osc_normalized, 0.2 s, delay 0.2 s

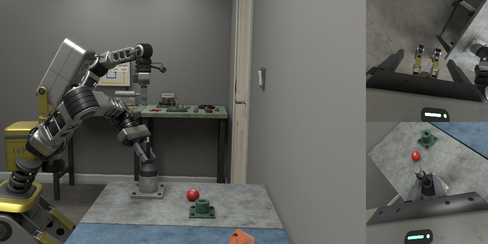R 407 -249 931, 49 -49 -72, -70 -71 0, 29. L 403 89 1088, 0 0 -100, 0 -100 0, 110. Base. Camera 360 -1569 1294, 12 98 -18, 99 -12 1

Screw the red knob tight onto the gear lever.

[0.002, 0.006, 0.036, 0.000, 0.000, 0.000, 0.12, 0.000, 0.000, 0.000, 0.000, 0.000, 0.000, -1.00, 0.000, 0.000, 0.000]
